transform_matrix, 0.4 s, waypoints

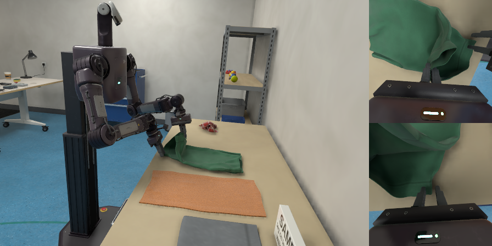R 362 31 820, 43 4 -90, -1 -100 -5, 24. L 473 100 916, 25 0 -97, -97 1 -25, 3. Base. Camera 624 -1275 1417, -11 95 -29, 99 13 6
right matrix: 0.904 -0.012 0.428 0.362 -0.032 -0.999 0.041 0.031 0.427 -0.051 -0.903 0.820; gripper: 0.024
left matrix: -0.007 -0.969 0.248 0.473 -1.000 0.007 -0.003 0.100 0.002 -0.248 -0.969 0.916; gripper: 0.003
base: 0.000 0.000 0.000

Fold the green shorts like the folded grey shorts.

right matrix: 0.901 -0.011 0.435 0.363 -0.032 -0.999 0.042 0.031 0.433 -0.051 -0.900 0.818; gripper: 0.012
left matrix: -0.007 -0.968 0.249 0.472 -1.000 0.006 -0.003 0.100 0.002 -0.249 -0.968 0.916; gripper: 0.000
